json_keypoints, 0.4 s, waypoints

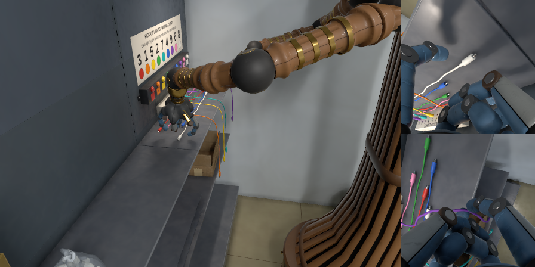R 676 -499 1046, 52 -33 -79, -66 43 -61, 0, tips 0 28 137, 10 0 178, 0 -24 92, -11 0 178. L 804 110 1036, 18 -30 -94, 5 95 -30, 0, tips 0 -24 137, 54 0 179, 0 22 89, -54 0 179. Base. Camera 399 1190 1641, 24 -84 -48, -97 -24 -5
{"right": {"points": [613.1, -459.8, 1141.0, 682.3, -503.1, 1052.5, 669.1, -494.6, 1040.2], "thumb": [0.0, 27.8, 136.9], "index": [9.7, 0.0, 177.7], "middle": [0.0, -24.5, 92.2], "ring": [-10.8, 0.5, 178.1]}, "left": {"points": [782.5, 146.3, 1147.9, 804.4, 119.2, 1032.6, 803.4, 100.2, 1038.6], "thumb": [0.0, -24.4, 136.7], "index": [54.5, 0.0, 179.1], "middle": [0.4, 22.4, 88.7], "ring": [-54.5, 0.3, 179.0]}, "base": [0.0, 0.0, 0.000]}

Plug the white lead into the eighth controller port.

{"right": {"points": [606.4, -448.5, 1123.8, 679.8, -490.3, 1038.0, 666.5, -482.6, 1025.2], "thumb": [0.0, 33.5, 124.5], "index": [2.7, 0.1, 174.0], "middle": [0.0, -23.3, 104.5], "ring": [-2.6, 0.2, 173.7]}, "left": {"points": [782.6, 146.3, 1147.8, 804.5, 119.2, 1032.5, 803.5, 100.1, 1038.6], "thumb": [0.0, -25.5, 134.8], "index": [53.8, 0.0, 178.7], "middle": [0.4, 22.3, 90.8], "ring": [-54.1, 0.3, 178.3]}}
